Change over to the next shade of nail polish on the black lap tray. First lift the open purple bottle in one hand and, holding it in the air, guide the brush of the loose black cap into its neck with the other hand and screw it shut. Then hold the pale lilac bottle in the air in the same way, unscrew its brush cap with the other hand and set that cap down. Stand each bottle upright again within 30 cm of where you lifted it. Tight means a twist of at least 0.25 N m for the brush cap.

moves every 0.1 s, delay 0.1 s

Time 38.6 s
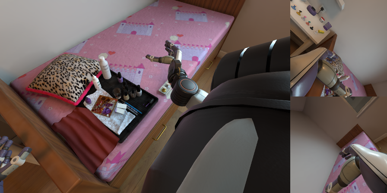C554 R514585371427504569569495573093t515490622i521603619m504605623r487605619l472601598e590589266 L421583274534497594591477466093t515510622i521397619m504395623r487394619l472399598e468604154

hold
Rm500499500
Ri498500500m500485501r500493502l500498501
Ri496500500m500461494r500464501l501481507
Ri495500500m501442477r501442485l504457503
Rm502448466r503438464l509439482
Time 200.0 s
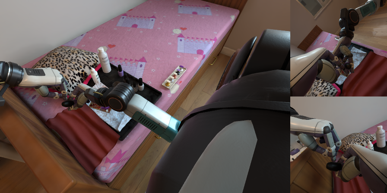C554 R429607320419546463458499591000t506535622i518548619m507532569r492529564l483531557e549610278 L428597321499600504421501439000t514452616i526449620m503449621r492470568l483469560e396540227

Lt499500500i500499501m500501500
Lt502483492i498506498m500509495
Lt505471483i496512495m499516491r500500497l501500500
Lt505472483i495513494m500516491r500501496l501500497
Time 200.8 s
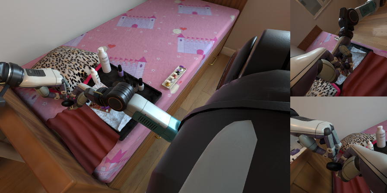C554 R429607319419546463458499591000t506535622i518548619m507532569r492529564l483531557e549610278 L428598321499600504421501439000t516451616i525449620m507450620r492471567l483470558e396540227

Lr500500497l500499501
Li502495501r500499500l500499504
Li502496501r500499503l500500506
Lr500499503l501500506
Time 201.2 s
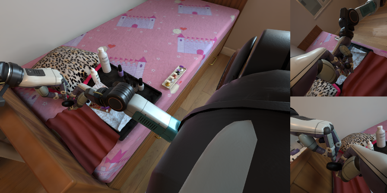C554 R429607320419546463458499591000t506535621i518548619m507532569r492529564l483531557e549610278 L428597321499600504421501439000t514452616i525449620m503449621r492471565l483469557e396540227

Lt499500500i500499501m500501500r500500503l501500505
Lt502484493i498506498m500510496
Lt505471484i496513495m500517491r499500498l500500501
Lt506471482i496514493m500517490r500501496l501500498
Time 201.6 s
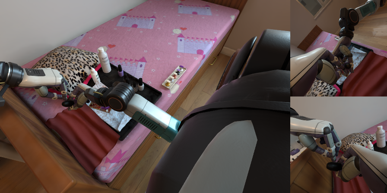C554 R429607319419546463458499591000t506535621i518548619m507532569r492529564l483531557e548610278 L428597321499600504421501439000t512453616i525450620m502449622r492470570l483469562e396540227

Lt503482489i496507497m500512493l501500496
Lt498491494i498502499m496508495r500500496
Lt498497497i502500500m495503499r500500496l501500496
Lt496506501i502495501m496498501r500500496l500500496
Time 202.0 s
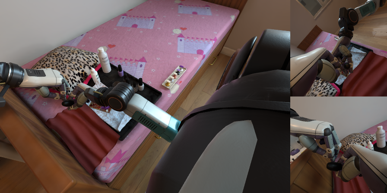C554 R429607320419546463458499591000t505535621i518548619m507532569r492529564l483531557e548610278 L428598321499600504421501439000t516451617i524452619m508449621r492471567l483469558e396540227

Lt497509503i502494502m501497502l500500499
Li503494502r499499500l500500503
Lr499499503l501500506
Li503494502r499499504l501500506
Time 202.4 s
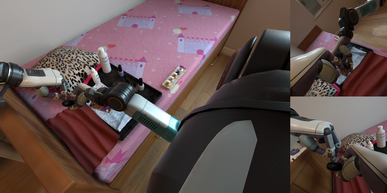C554 R429607320419546463458499591000t505535621i518548619m507532569r492529564l483531557e549610278 L428598321499600504421501439000t514452616i524451619m503449622r492471564l483469556e396540227

Lr500500503l501499505
Lt496507502
Lr500500501l500499503
hold
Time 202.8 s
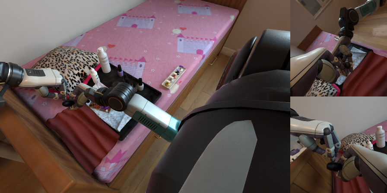C554 R429607320419546463458499591000t505535621i518548619m507532569r492529564l483531557e549610278 L428598321498600504421501439000t514452616i525451619m503449622r492470569l483469561e396540227

Lt496507502
hold
hold
hold
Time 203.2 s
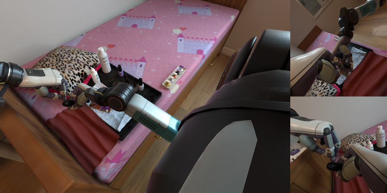C554 R429607320419546463458499591000t505535621i518548619m507532569r492529564l483531557e549610278 L428598321498600504421501439000t514453616i525451619m503449622r492470570l483469563e396540227

hold
hold
Lt502487495i500502500m500507497
Lt505474486i497509496m500515492r500500498l501500500
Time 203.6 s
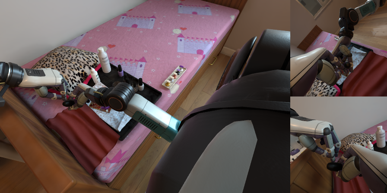C554 R429607320419546463458499591000t505535621i518548619m507532569r492529564l483531557e549610278 L428598321498600504421501439000t510459618i525451620m503447623r492470570l483469563e396540227

Lt506469481i496512494m500518489r500501496l501500498
Lt504479488i497506497m499514492l501500496
L500499500t501488494i500501500m494510495r500501496
Lt502497498i504498501m495506497r500500496l501500496
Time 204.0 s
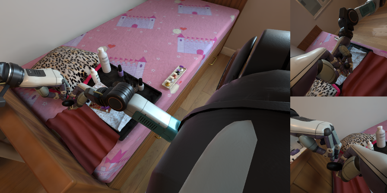C554 R429607320419546463458499591000t505535621i518548619m507532569r492529564l483531557e548610278 L428598320499600503421501439000t510452616i520454618m509446623r492471568l483469560e396540227

Lt500506502i503493503m496501500r500500496l500500496
Lt501507502r500500496l500500498
Li502494502r499500499l501500503
Lr499499503l501500505
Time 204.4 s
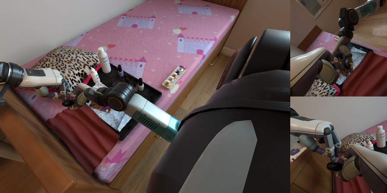C554 R429607320419546463458499591000t505535621i518548619m507532569r492529564l483531557e548610278 L428598321499600504421501439000t511455617i524451619m504446624r492471564l483469556e396540227

Lt502488495i499503499m500508496r499499505l501500506
Lt505474486i497510495m499515491r500500502
Lt506469481i496514493m499518488r500500498l501500501
Lt504478488i496508497m498514492r500500496l501500496
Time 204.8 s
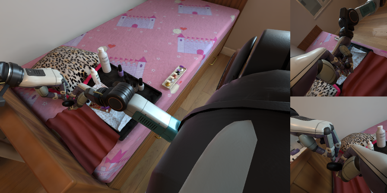C554 R429607319419546463458499591000t505535621i518548619m507532569r492529564l483531557e549610278 L428597321499600504421501439000t513454617i525453619m506448623r492470569l483469561e396540227

L500500500t502487493i498502499m495510495r500500496
Lt502496498i502499501m495506498r500500496l500500496
L500499501t501505501i502495502m496501500r500501497l500500496
Lt502506502i502494502l501500500
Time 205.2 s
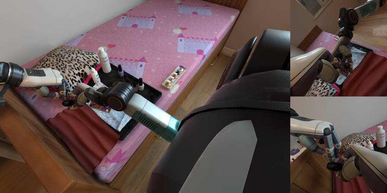C554 R429607320419546463458499591000t505535621i518548619m507532569r492529564l483531557e548610278 L428598321499600504420501439000t512452617i523453618m504446623r492471565l483469557e396540227

Lr499500500l501500504
Lr499499503l501500506
Lr499499504l500500506
Lt502488494i499504498m500508495r500499503l500500506
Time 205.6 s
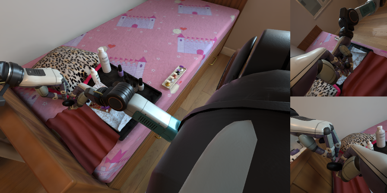C554 R429607320419546463458499591000t505535621i518548619m507532569r492529564l483531557e548610278 L428597321499600504420501439000t513457618i524450620m504447624r492471566l483469558e396540228

Lt504475485i497511495m500515491r500500501l500500503
Lt506470480i496514493m499518489r500500497l501500500
Lt504480488i496508497m499513493l501500496
Lt502488493i498503499m498508496r500501496
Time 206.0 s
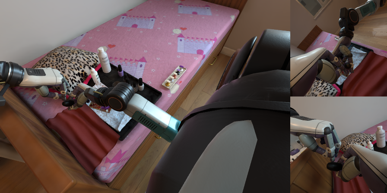C554 R429607320419546463458499591000t505535621i518548619m507532569r492529564l483531557e548610278 L428597321499600504420501439000t515453617i525453618m507449622r492470569l483470561e396540228

Lt501496497i502501500m497503499r500500496l501500496
Lt500505501i501496502m497499501r500500496l501500496
Lt500506501i501495502m500498501r500500497l501499499
Lm500498501r499500500l501499503
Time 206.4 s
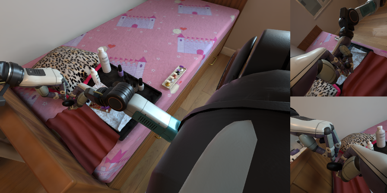C554 R429607320419546463458499591000t505535621i518548619m507532569r492529564l483531557e548610278 L428597321499600504420501439000t514454617i525452619m505449622r492471565l483470556e396540228

Lm500499500r500500503l500499506
Lm500501500r500500504l500500506
Lt502489495i499503499m500508496r500500503l500500506
Lt505475486i497510495m499515491r499500500l501500503
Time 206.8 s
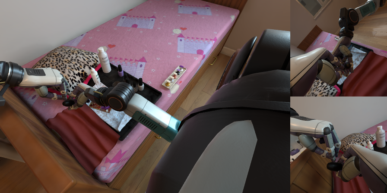C554 R429607320419546463458499591000t505535621i518548619m507532569r492529564l483531557e549610278 L428597321499600504420501439000t514459617i525450620m505447623r492471567l483469560e396540228

Lt506470481i496514494m499517489r500500497l501500499
Lt504478487i497509496m498513492r500501496l501500496
Lt501487493i498504499m497507496
Lt501495497i502502499m498503499r500500496l501500496
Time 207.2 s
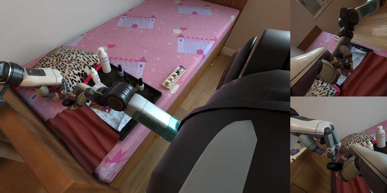C554 R429607320419546463458499591000t505536621i518548619m507532569r492529564l483531557e548610278 L428598321499600503420501439000t515454616i522450620m507451621r492471567l483469560e396540228

Lt499504501i500494502m499498501r500500496l501500496
Lt499506502i501494502m502497502l500500499
Lr499499500l501500503
Lr499499503l501500506
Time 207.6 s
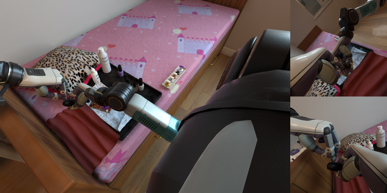C554 R429607320419546463458499591000t505535621i518548619m507532569r492529564l483531557e549610278 L428597321499600504420501439000t514456617i525450620m505449622r492471563l483469555e396540228

Lr499500503l500500503
L500492499500498500500t500505501i502495501m500497500r500500503l500500502
L500482500499495500500t500512502i502488503m501488501r500500503l500499507
L505479500499491499500t500518502i501483503m501482500r500498510
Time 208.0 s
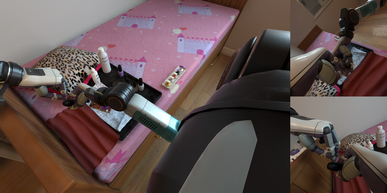C554 R429607320419546463458499591000t505536621i518548619m507532569r492529564l483531557e549610278 L428596321499600503421501438000t513459618i526448620m505448623r492471567l482470559e396539227

L511483500498489499500t500515502i500484502m501484500e497482498
R501500500495500502500 L515488499498489499500t501509502i499490501l500500505
R501500501490500504500 L516492499499490499500i498496500r499499503l500499506
R501501502487500505500 L511497498499493500500t501500501
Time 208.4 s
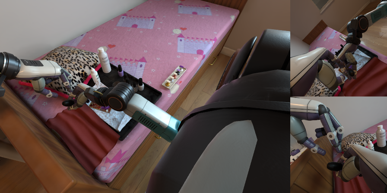C554 R429607320418543462458501591000t505536621i518548619m507532569r492529564l483531557e549610279 L432589321500600501431500427032t514476620i526430624m506430623r492469577l483469566e395533227

R501500501486500505500 Ll500499502
R502500501487500505500 Li499500500l500499501
R502501501487500505500
R502501501487500506500
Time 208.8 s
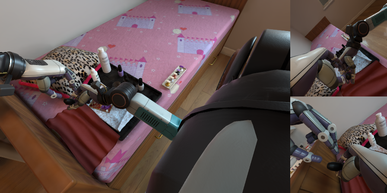C554 R430606320416528454457516589000t505536621i518548619m507532569r492529564l483531557e550610280 L435588320500600500436500423033t514477621i525429623m506429623r491468579l482468570e394531226

R501500501487500506500 Lt501499500m500501499
R501500501487500505500
R501500500487500505500
R501501500486500505500
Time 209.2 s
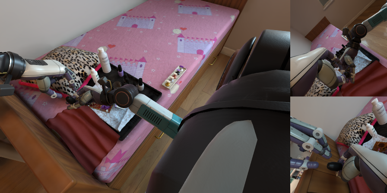C554 R430606320414511450455530584000t505536621i518548619m507532569r492529564l483531557e551609281 L435588320500600500436500423032t515476621i524429624m506430623r491468579l482468570e394531226

R502500500487500505500
R501500501492500504500 L500499500
R500500500497500501500
hold
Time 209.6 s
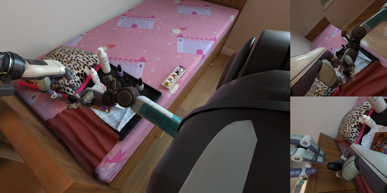C554 R430606321414496450453541578000t505536621i518548619m507532569r492529564l483531557e552609281 L435588320500600500436500423031t515476621i524429624m506430622r491468579l482468570e394531226

R499499499500500500500
hold
hold
R502500500
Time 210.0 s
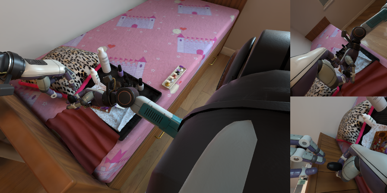C554 R430606320414496449453542577000t505536621i518548619m507532569r492529564l483531557e552609281 L435588320500600500436500423031t515476621i524429624m506430622r491468579l482468570e394531226

hold
hold
R500499500
hold
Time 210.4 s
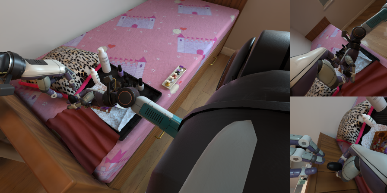C554 R430606320414496450453542577000t505536621i518548619m507532569r492529564l483531557e552609281 L435588320500600500436500423031t515476621i524429624m506430622r491468579l482468570e394531226

hold
hold
hold
hold
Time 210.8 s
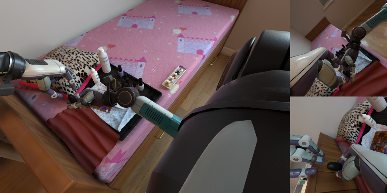C554 R430606320414496450453542577000t505536621i518548619m507532569r492529564l483531557e552609281 L435588320500600500436500423031t515476621i524429624m506430622r491468579l482468570e395531226

hold
hold
hold
hold
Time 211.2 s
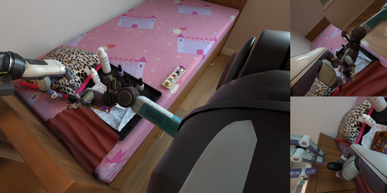C554 R430606320414496450453542577000t505536621i518548619m507532569r492529564l483531557e552609281 L435588320500600500436500423031t515476621i524429624m506430622r491468579l482468570e395531226

hold
hold
hold
hold
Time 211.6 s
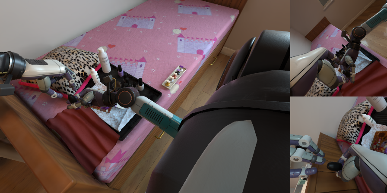C554 R430606320414496450453542577000t505536621i518548619m507532569r492529564l483531557e552609281 L435588320500600500436500423031t515476621i524429624m506430622r491468579l482468570e395531226

hold
hold
hold
hold
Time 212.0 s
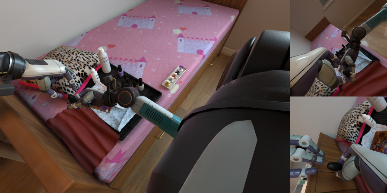C554 R430606320414496450453542577000t505536621i518548619m507532569r492529564l483531557e552609281 L435588320500600500436500423031t515476621i524429624m506430622r491468579l482468570e395531226

hold
hold
hold
hold
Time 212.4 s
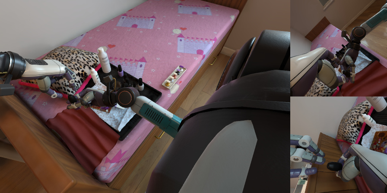C554 R430606320414496450453542577000t505536621i518548619m507532569r492529564l483531557e552609281 L435588320500600500436500423031t515476621i524429624m506430622r491468579l482468570e394531226

hold
hold
hold
hold
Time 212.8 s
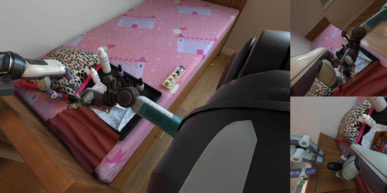C554 R430606320414496450453542577000t505536621i518548619m507532569r492529564l483531557e552609281 L435588320500600500436500423031t515476621i524429624m506430622r491468579l482468570e394531226

hold
hold
hold
hold
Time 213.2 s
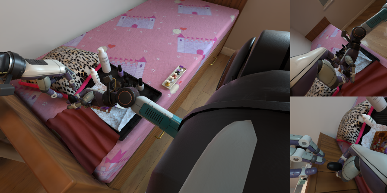C554 R430606320414496450453542577000t505536621i518548619m507532569r492529564l483531557e552609281 L435588320500600500436500423031t515476621i524429624m506430622r491468579l482468570e394531226

hold
hold
hold
hold
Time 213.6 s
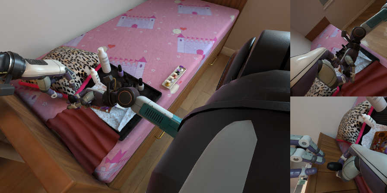C554 R430606320414496450453542577000t505536621i518548619m507532569r492529564l483531557e552609280 L435588320500600500436500423031t515476621i524429624m506430622r491468579l482468570e395531226

hold
L499500500
L500500500
hold
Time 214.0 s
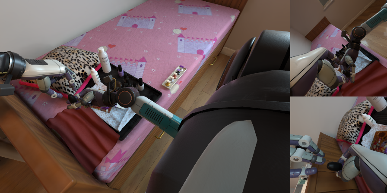C554 R430606321414496450453542577000t505536621i518548619m507532569r492529564l483531557e552609281 L435588320500600500436500423031t515476621i524429624m506430622r491468579l482468570e395531226

hold
L500499500
hold
hold
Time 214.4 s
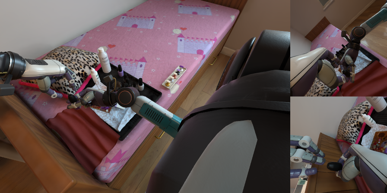C554 R430606321414496450453542578000t505536621i518548619m507532569r492529564l483531557e552609281 L435588320500600500436500423031t515476621i524429624m506430622r491468579l482468570e395531227

hold
hold
hold
hold
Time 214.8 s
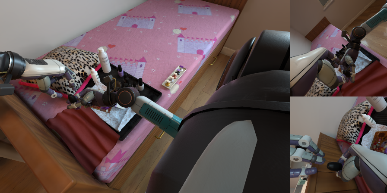C554 R430606321414496450453542577000t505536621i518548619m507532569r492529564l483531557e552609281 L435588321500600500436500423031t515476621i524429624m506430622r491468579l482468570e395531227

hold
hold
hold
hold
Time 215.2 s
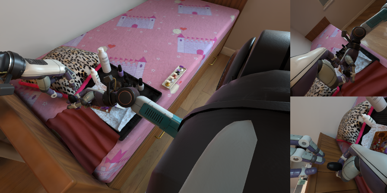C554 R430606321414496450453542577000t505536621i518548619m507532569r492529564l483531557e552609281 L435588320500600500436500423031t515476621i524429624m506430622r491468579l482468570e395531227

hold
hold
hold
hold
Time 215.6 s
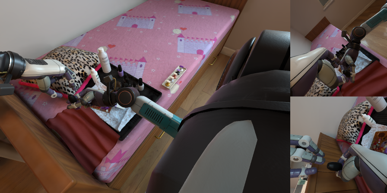C554 R430606321414496450453542577000t505536621i518548619m507532569r492529564l483531557e552609281 L435588320500600500436500423031t515476621i524429624m506430622r491468579l482468570e395531227

hold
L500508499501500501500
L501516499503500502500
L501518500
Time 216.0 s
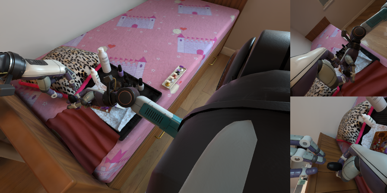C554 R430606321414496450453542577000t505536621i518548619m507532569r492529564l483531557e552609281 L435589320499600500436500423031t515476621i524429624m506430622r491468579l482468570e394531226

L500516500
L500514500
L500511500e501503501
L500506500
